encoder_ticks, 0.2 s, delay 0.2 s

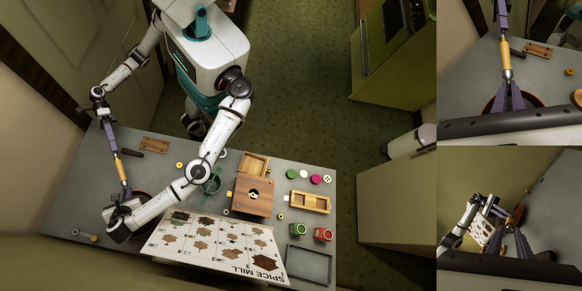R joints 31 18 -32 86 -86 53 9, 538 56 955, 23 95 -22, 26 -27 -93, 30. L joints 74 29 -69 32 -68 95 -103, 580 226 912, -15 -65 -75, -97 23 0, 11. Torso joints 383. Base. Camera 408 559 1866, -25 -28 -93, -82 57 5
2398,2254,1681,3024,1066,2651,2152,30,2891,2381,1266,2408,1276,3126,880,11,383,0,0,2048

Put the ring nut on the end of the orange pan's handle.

2402,2259,1669,3030,1068,2639,2676,21,2891,2383,1269,2414,1282,3128,884,0,383,0,0,2048
